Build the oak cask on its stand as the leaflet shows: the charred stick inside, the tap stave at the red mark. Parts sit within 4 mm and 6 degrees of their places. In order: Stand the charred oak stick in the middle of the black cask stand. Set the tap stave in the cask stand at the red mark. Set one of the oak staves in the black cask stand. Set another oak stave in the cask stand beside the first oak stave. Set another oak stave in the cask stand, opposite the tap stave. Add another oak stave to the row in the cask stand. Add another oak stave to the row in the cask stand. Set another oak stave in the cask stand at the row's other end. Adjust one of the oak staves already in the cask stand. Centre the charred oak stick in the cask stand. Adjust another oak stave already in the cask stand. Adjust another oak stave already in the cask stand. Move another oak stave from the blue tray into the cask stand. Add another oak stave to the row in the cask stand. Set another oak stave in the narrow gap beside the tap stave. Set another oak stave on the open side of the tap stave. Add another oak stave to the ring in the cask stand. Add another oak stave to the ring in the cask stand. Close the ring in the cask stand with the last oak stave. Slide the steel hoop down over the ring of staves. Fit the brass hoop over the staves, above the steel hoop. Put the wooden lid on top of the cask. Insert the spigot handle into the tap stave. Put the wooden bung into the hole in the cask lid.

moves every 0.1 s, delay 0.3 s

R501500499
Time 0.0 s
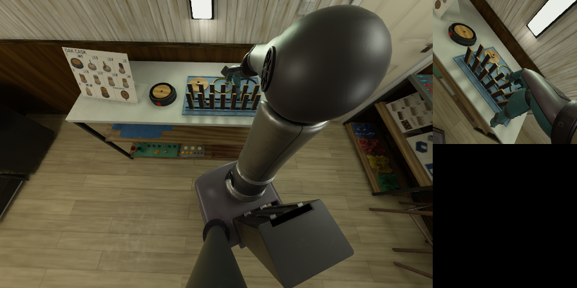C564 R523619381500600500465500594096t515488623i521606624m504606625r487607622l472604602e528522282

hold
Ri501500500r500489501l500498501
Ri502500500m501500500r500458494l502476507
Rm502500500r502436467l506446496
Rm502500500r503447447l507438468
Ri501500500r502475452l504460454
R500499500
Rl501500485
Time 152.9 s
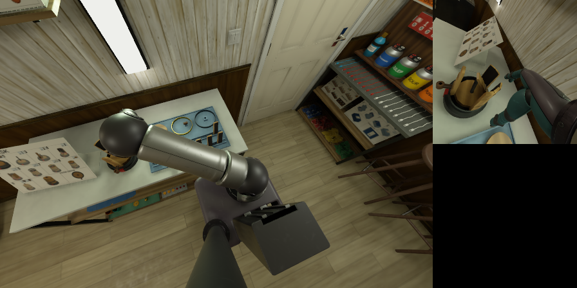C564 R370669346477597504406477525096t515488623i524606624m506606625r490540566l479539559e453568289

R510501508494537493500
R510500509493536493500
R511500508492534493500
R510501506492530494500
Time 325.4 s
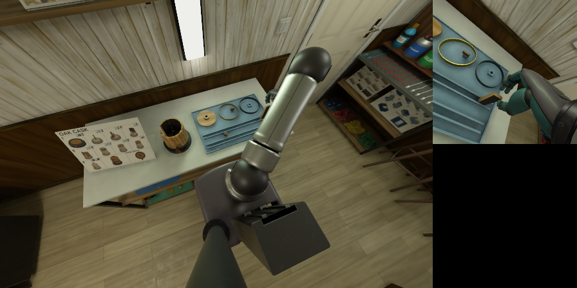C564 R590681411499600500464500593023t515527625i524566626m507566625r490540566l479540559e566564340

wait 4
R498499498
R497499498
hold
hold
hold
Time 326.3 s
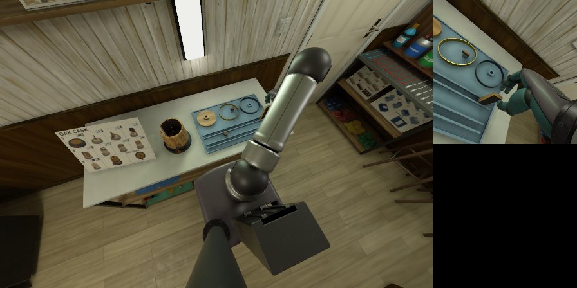C564 R590681411500600500465500593023t515527625i524566626m507566625r490540566l479540559e566565340

hold
R499504499
R499510500
R499517500
R499519500501499499500t500506500i500493500m500495500
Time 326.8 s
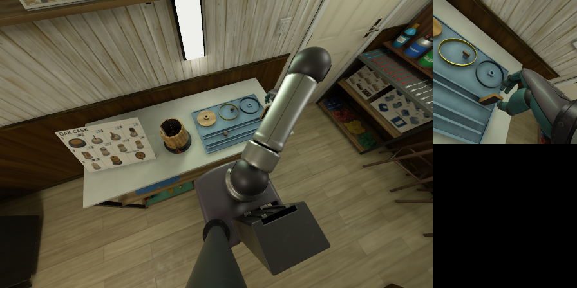C564 R589681411500600500464500593023t515527625i524566626m507566625r490540566l479540559e566564340

R499518499
R500513499t500506500i500493500m500494500
R500507499500500500500t500506500i499493500m500494500
Rt500506500i500493500m500494500
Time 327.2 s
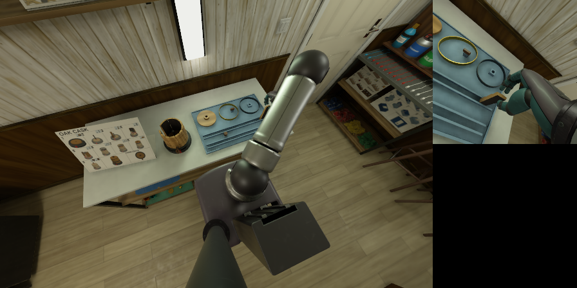C564 R589686411500600500464500593022t515528625i524565626m507565626r490540566l479540559e568568341

Rt500504499m500494499
R499500498i499496498m500498499
Rt501509497i498495498m499498498r500500499l500500499
Rt501512496i498495498m499497498r500500497l500500497
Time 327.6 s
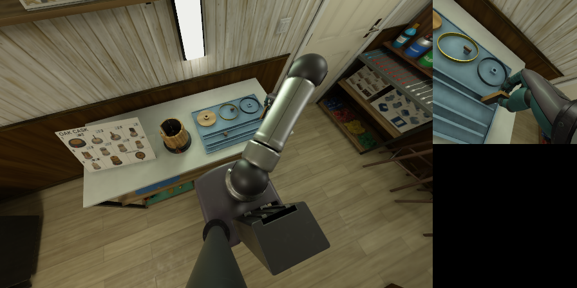C564 R589690412500600500464500593008t515534625i524557627m507558626r490540566l479540559e569570342

Rl501500497
Ri499494498r500500497
Rt502510497r500500497l501501498
hold
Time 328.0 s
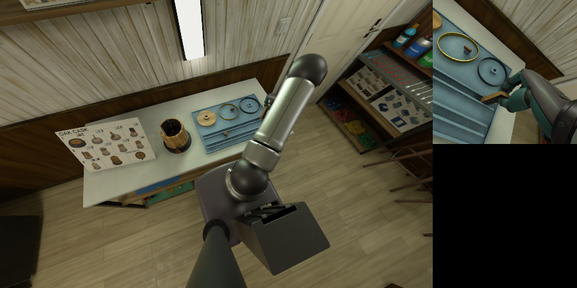C564 R589690411500600500464500593007t514535625i524556626m506557625r490540565l478540558e569570342

Rr500500497l500500498
Rr500500497l500500498
hold
Rr500501498l500501498
R500494499
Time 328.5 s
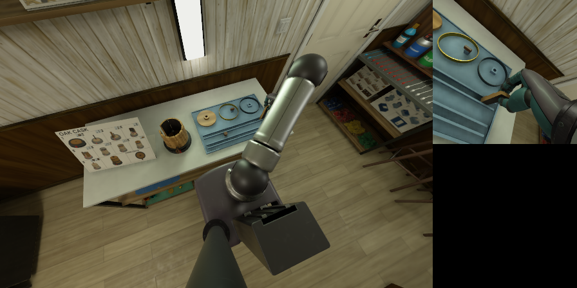C564 R589690411500600500464500593006t515535624i524555626m506557625r490540560l479540555e569570342

R500486499
R499476499r499501499l500501499
R498469499e492480492
R492465497500495500500
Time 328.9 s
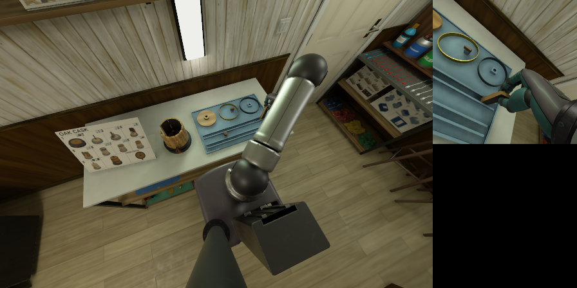C564 R589690411500600500464500593006t515535625i524555626m506557625r490541558l479541552e569570342

R482463494499486500500
R470461491498478499500
R458460489498471499500
R449462486498470499500
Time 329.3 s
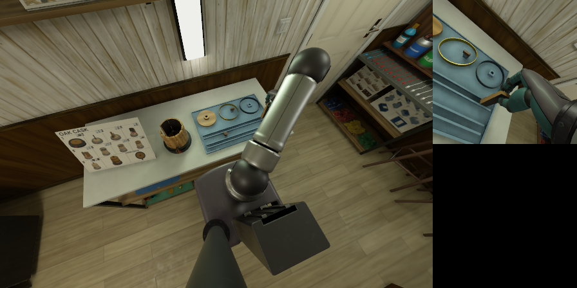C564 R589681411500600500463500593006t515535625i524555626m506557625r490542557l478542551e566564340

R442468484499473499500e476474489
R438475482499478500500e475475487
R436480482499482500500e475476487
R435483482499485500500e474478487
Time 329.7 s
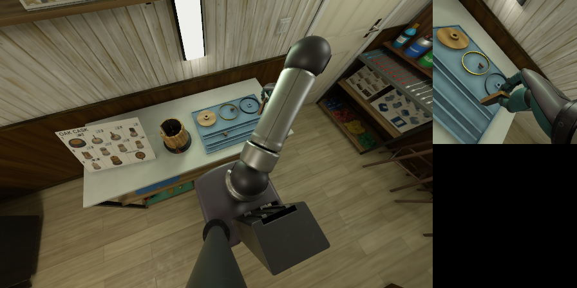C564 R577668408502600499438502578006t515535624i524555626m506557625r490542557l478542551e559556337

R434484482500486500500
R434485482500487500500
R435485481500487500500
R435485482500487500500
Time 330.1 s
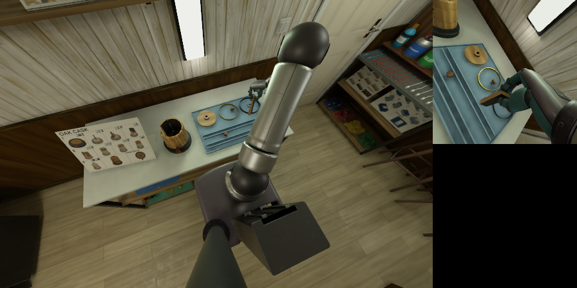C564 R556661403503600498421503562006t515535624i524555626m506557625r490542557l478542551e550547333

R435485482500486501500e478486486
R436485482500486501500e479488487
R436485482499487500500e480489487
R436484482499487500500
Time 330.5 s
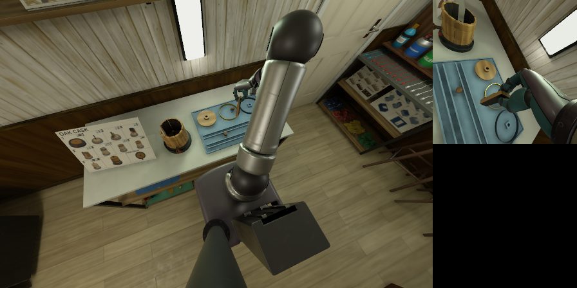C564 R534656397503600499413503549006t515535624i524555626m506557625r490542557l478542551e541541328

R435485482500487500500
R435485481500487501500
R435485481500486501500
R437485482500487500500i498493497r500501499
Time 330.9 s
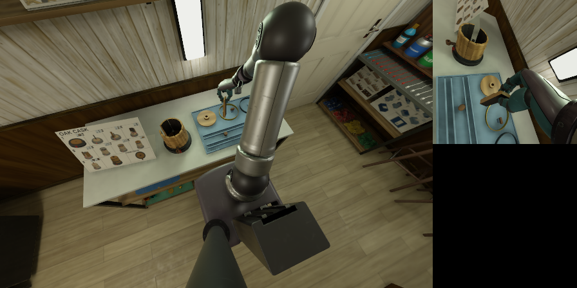C564 R512651392503600499406503534006t515535624i524555626m506557625r490542557l478542551e534536323

R439485483500487500500
R444486485500488500500e484498496
R452488486500490501500
R462491489500492501500
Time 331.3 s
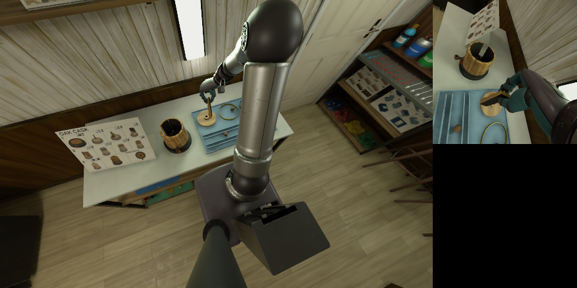C564 R490646386503600499402503519006t515535624i524555626m506557625r490542557l478542551e526534320

R473493492500494501500
R483495494
hold
hold
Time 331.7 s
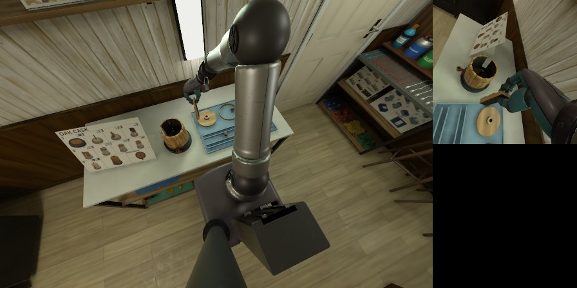C564 R473642381503600500400503507006t514535624i524555626m506557625r490543556l478542551e521534319

hold
hold
hold
hold
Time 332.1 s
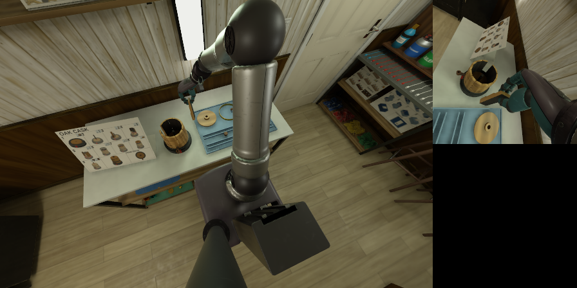C564 R468641380503600500400503504006t514535624i524555626m506557625r490543556l478542551e520534318

R502500500
R503500500
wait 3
R492499497
R482499494
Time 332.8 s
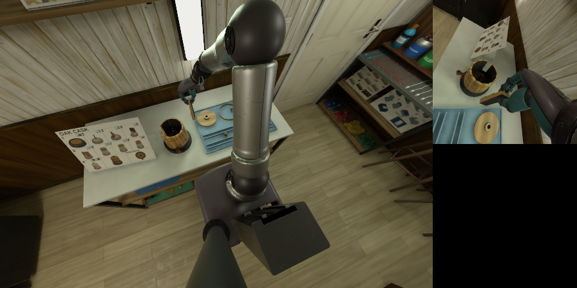C564 R468641380503600500400503504006t514535624i524555626m506557625r490543556l478542551e520534319

R468499490
R456499487501501501500
R446499484
R440499482501502502500e479504500
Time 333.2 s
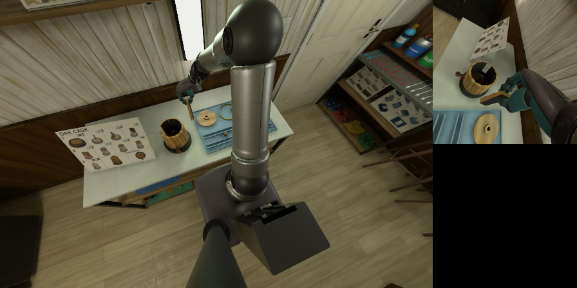C564 R465641379503600500400503504006t514535624i524555626m506557625r490543556l478542551e519534318

R437499481501502502500e477506500
R436499481e475507501
R435499481501501502500
R436499481501501502500
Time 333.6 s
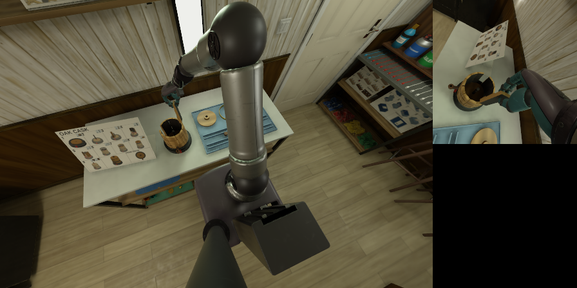C564 R447641374502600501400502505006t514535624i524555626m506557625r490543556l478542551e513535318

R437504481501502503500
R443511483
R461529487
R481547493501500500500e482525523
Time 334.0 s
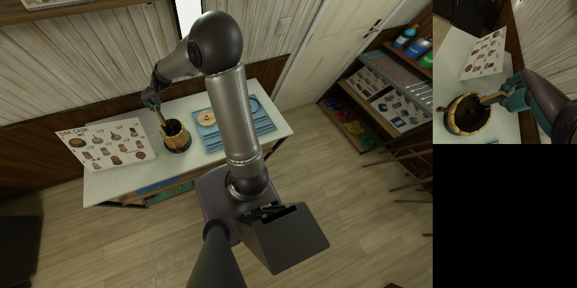C564 R424641368500600501400500507006t514535624i524555626m506557625r490543556l478542551e503537318

R498559498501500499500
R507560500
R510553499500500499500
R511544499500500499500
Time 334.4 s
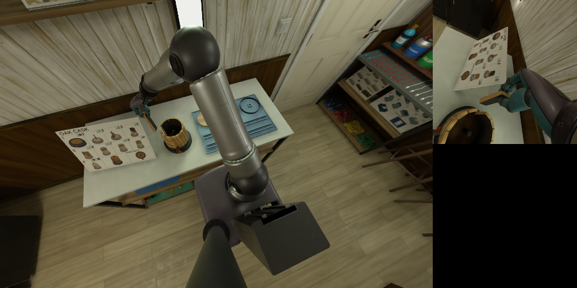C564 R412652365499600502400499508006t514535624i524555626m506557625r490543556l478542551e494543321

R510532499
R508522499
R506512500
hold
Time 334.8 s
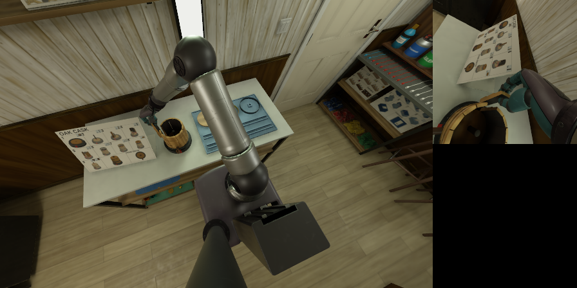C564 R414670365501600502400501508006t514535624i524555626m506557625r490543556l478542551e492553330

hold
hold
hold
hold
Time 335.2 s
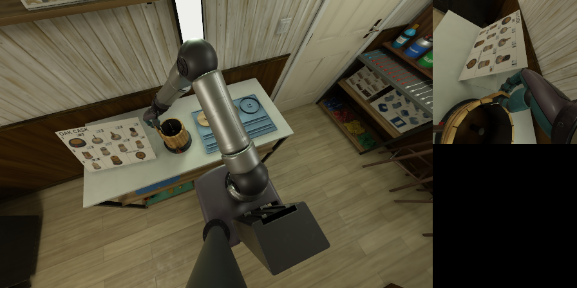C564 R416675365501600502400501508006t514535624i524555626m506557625r490543556l478542551e492556334

hold
R504500499500500499500
R507501499
R509503499500500499500e503501503
R509504500e505503506
R507505500e504504506
R505506500e502505505
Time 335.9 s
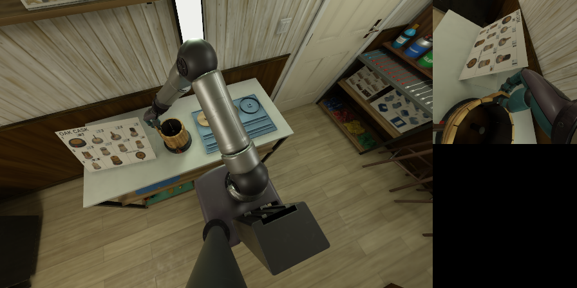C564 R416675365502600502400502508006t514535624i524555626m506557625r490543556l478542551e492556334

R503506499e500505504
R502505499e500505504
R501504499e499504503
R500503499e499504503
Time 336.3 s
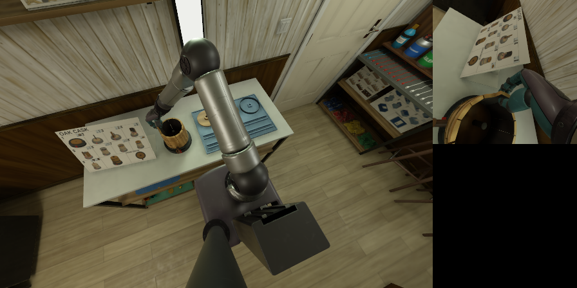C564 R418677365502600502400502508006t514535624i524555626m506557625r490543556l478542551e494557336

Re498503501
R499501499
R499501500
R500502500
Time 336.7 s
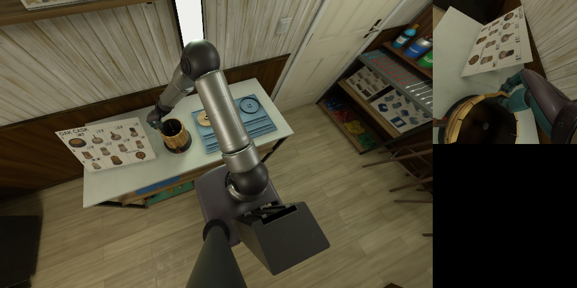C564 R418679365502600502400502508006t514535624i524555626m506557625r490543556l478542551e494558337

R502504500
R503506499500500501500
R505507499500500502500
R506508499500500503500
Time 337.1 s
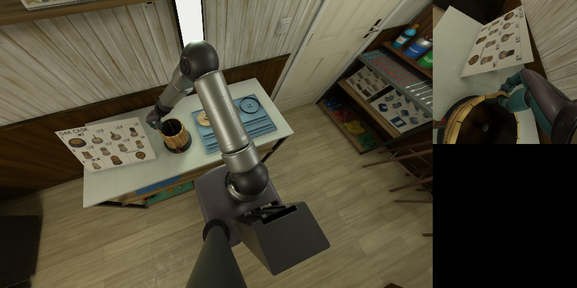C564 R418679365502600502400502508006t514535624i524555626m506557625r490543556l478542551e493559337

R506507499
R504506500500500502500
R503505499
R502504499
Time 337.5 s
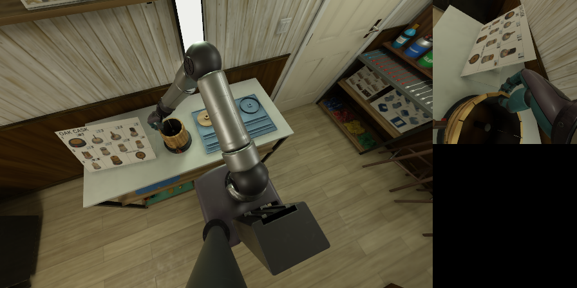C564 R419682365501600502400500508006t514535624i524555626m506557625r490543556l478542551e496561340

hold
Rt503509498m500496498
hold
hold
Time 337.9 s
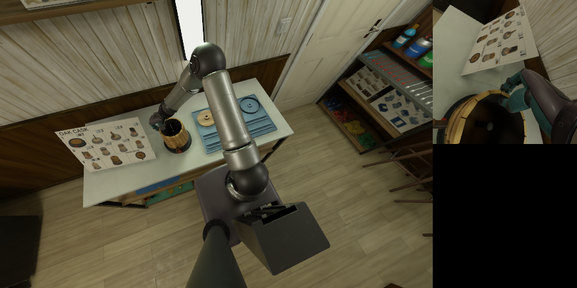C564 R419684365499600502400499508006t514535624i524555626m506557625r490543556l478542551e498564343

Rt502507498i499496499m500497499
Rt500502500i500499500m500499500
Rt500499500i500502500m500502500
Rt500496500i500504500m500504500
Rt500494500i500509500m500507500r500500501l500500501
Rt500492499i500511499m500508500r500500503l500498503
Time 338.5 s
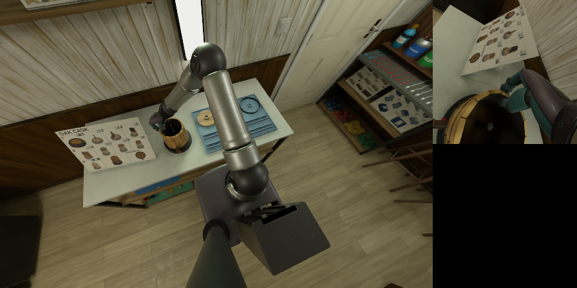C564 R419684365499600502400499508008t514534625i524556626m507557625r490543556l478542551e498564343

R501499500t500496499i500507499r500499503l501497504
Rm500503500r500498507l500499504
Rt501501500l500500502
Rr500500504l500500502
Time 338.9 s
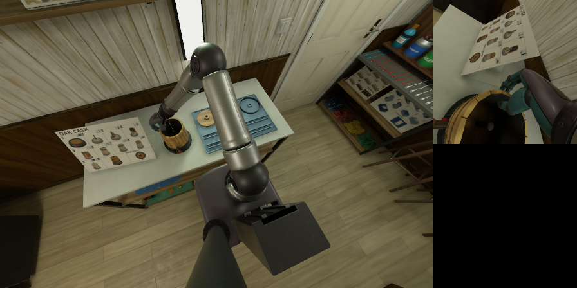C564 R419685365499600502400499508022t514527625i524565625m507565625r490542558l478541553e498564343

Rr500500502
Rr500500502l501500502
hold
Rl500500502
hold
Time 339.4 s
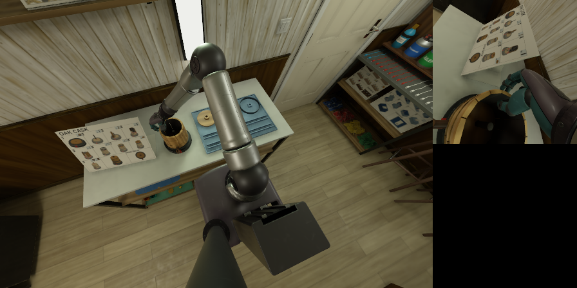C564 R419685365499600502400499508024t515528624i524566625m507566625r490541565l478540558e498564343

hold
R502492499l501499501
R502484499
R501474499e500480486
R501467499
R501465499
R502467499
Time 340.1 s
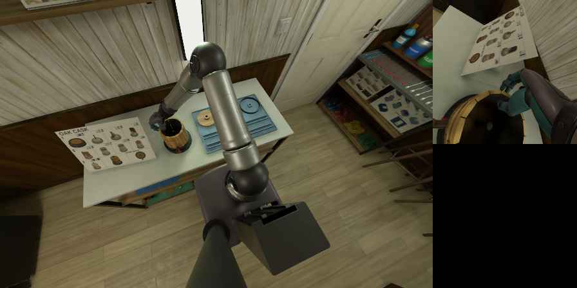C564 R419683365499600502400499508024t515528624i524566625m507566625r490540566l479539560e498562342

R502474499
R501481499
R501489500
hold
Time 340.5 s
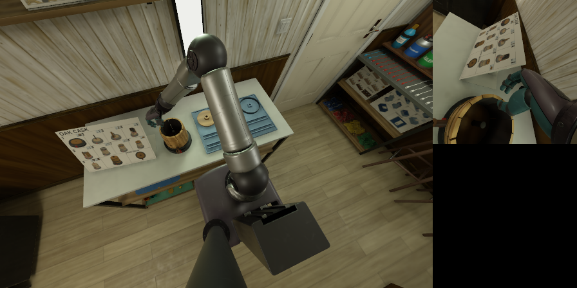C564 R419672365499600502400499508024t515528624i524566625m507566625r490540566l479539560e498554336

hold
hold
hold
Rt500496501i500505502m500502501r500499501
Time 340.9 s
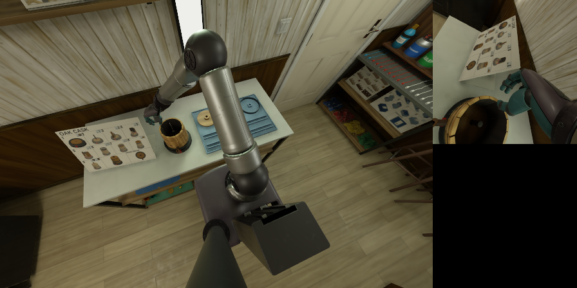C564 R419667365499600502400499508024t515528624i524566625m507566625r490540566l479539560e498551332

Rt500484502i500518503m500512502r500497512l500499504
Rt500470501i498530501m499526502r499508538l501501526
Rt500466498i497530498m498531500r496542554l497524546
Rt500474497i497521497m498524500r498565543l492558540
Ri499512497m498517498r499558519l491561519
Rr500528502l496539500
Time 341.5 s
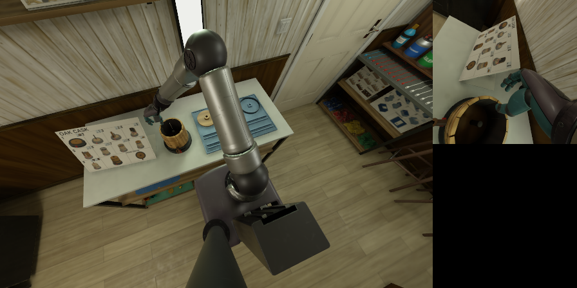C564 R419667365499600502400499508052t515514626i524583628m506578627r490537580l480537567e498551332

Rr500512498l500515495
Rl501507496
hold
R506499501500502500500t500517502i500489501m500489500r500489499l500490504
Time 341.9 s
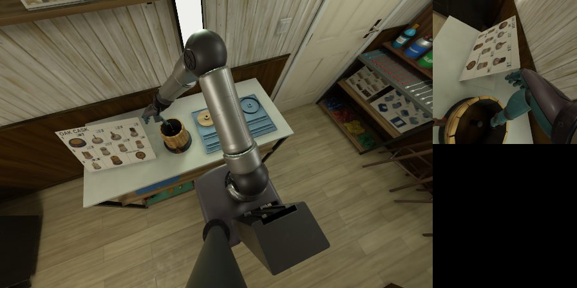C564 R419667365499600502400499508096t515488623i521604625m504604626r488602623l471597606e498551332

R514499505500505500500m500488500l500489505
R526499511500510500500t500515501i500489500m500489500r500490499l500488504
R538500517500516500500t500510500i500492499m500489500r500489500l500487501e527494506
R549500522500520500500t500510500i500491500m500489500r500488500
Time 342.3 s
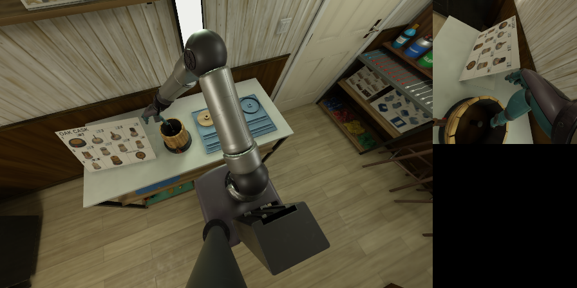C564 R420667365499600502400499508096t515491624i521602625m504604626r487604622l473599605e498551332

R557500526500524500500t500513500i500489500m500488500r500488500
R561501527500526500500t500511500i500488500m500488500r500488500l500493499
R563503528500526500500t500509500i500489500m500488500r500488500l500490500
R563506528500526500500t500509500i500488500m500487500r500488500l500489500
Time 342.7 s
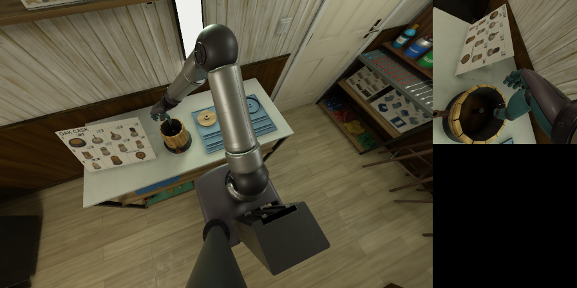C564 R430667370500600502403499524064t515509625i521587625m504588626r488588622l473580610e506549334

R563509528500526500500t500510500i500487500m500487500r500488500l500496500
R562512528499526500500t500504500i500494500m500495500r500494500l500499500e552514514
R562515528499526500500t500506498i500496499m500498499r500494500l500497500e548516512
R561516528500526500500t500504500i500497500m500496500r500496500e544517510
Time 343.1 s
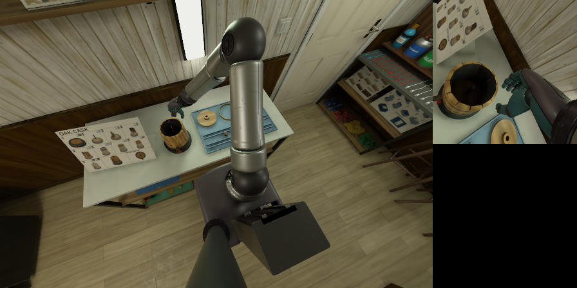C564 R450668380500600502414499552037t515521625i521573626m504573626r487573622l473570609e521548337

R561517527500526500500t500504499i500496499m500497499e541519509
R560517528500526500500t500506498i500495499m500497499e538519507
R561518528500526500500t500499500i500499500m500499500e534518506
R560518528500526500500t500502500i500499500m500499500e530518505
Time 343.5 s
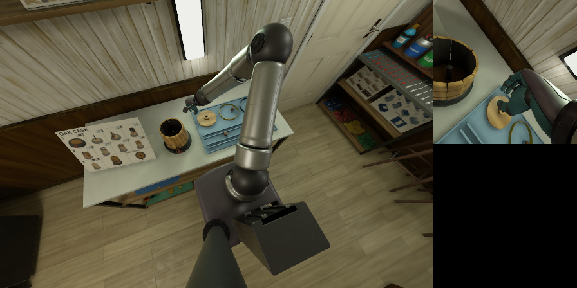C564 R471673390500600501434499575022t515529624i521565625m504567625r487565622l472566609e539553341

R560518527500526500500t500504500i500498500m500498500e526517504
R560518527500526500500i500497499e522517504
R560517528500526500500t500498501i500501501m500500501e519516504
R560518527500526500500m500501501e517517505
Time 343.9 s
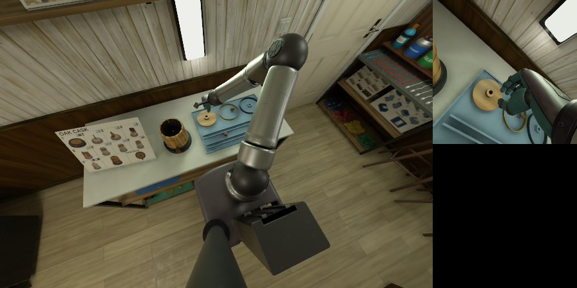C564 R491679399500600501460500592017t515531624i521562625m504563625r488563622l472565609e551559343

R561517528501526500500i500503501m500501500e514517505
R561518527501525500500e512518506
R560517527500525500500e508519507
R560517527500526500500
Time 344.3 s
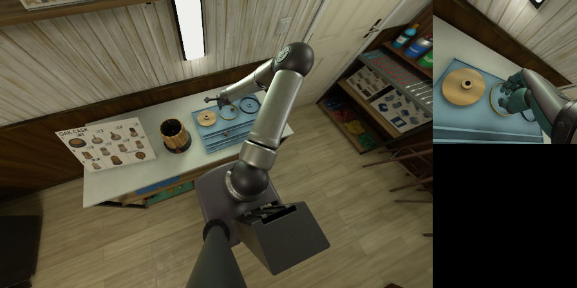C564 R511686409500600500489500599015t515533624i521562626m504563626r488563622l472565609e558565345

R560517527500526500500
R558518527500525500500
R556520526500524499500
R546525521500520499500
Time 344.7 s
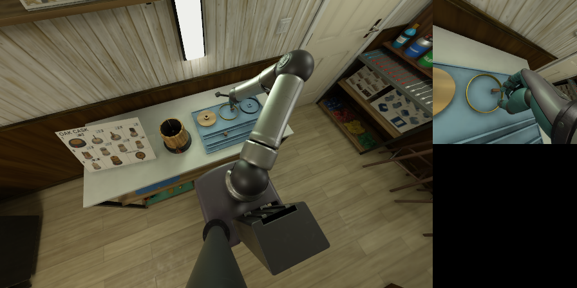C564 R532692419500600500519500598017t515531625i521563626m504563625r488563622l472565609e561571346

R532530514501514499500
R518530507501508500500
R508525503
R502517501
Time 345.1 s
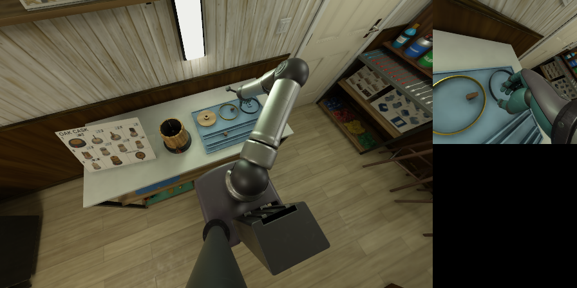C564 R551699428499600500546501589017t515531625i521563626m504563625r488563622l472565609e563579350

hold
hold
hold
R500499498
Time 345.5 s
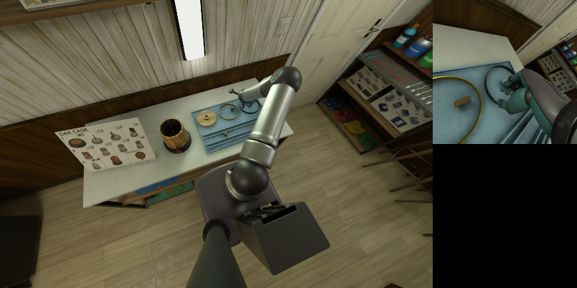C564 R555708430499600500552500585017t515531625i521563626m504563625r488563622l472565609e563588352

hold
hold
R500499499
hold
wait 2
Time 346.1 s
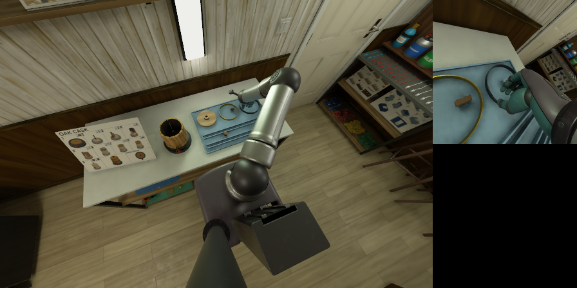C564 R555709430499600500552500585017t515531625i521563626m504563625r488563622l472565609e563588353

hold
R498499499
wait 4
R500507498500500499500e502508501
R500515499
R500525499
R499529499
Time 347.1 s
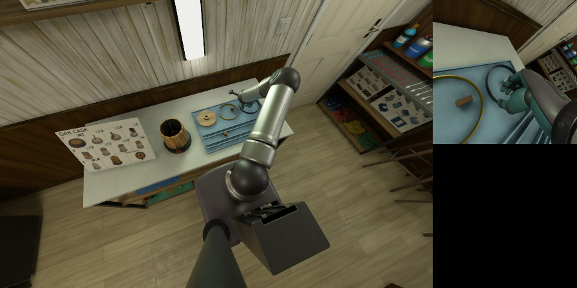C564 R555709430499600500552500585017t515531625i521563626m504563625r488563622l472565609e563588353

R499527499
R499520498
R500511499
R499505498500500500500
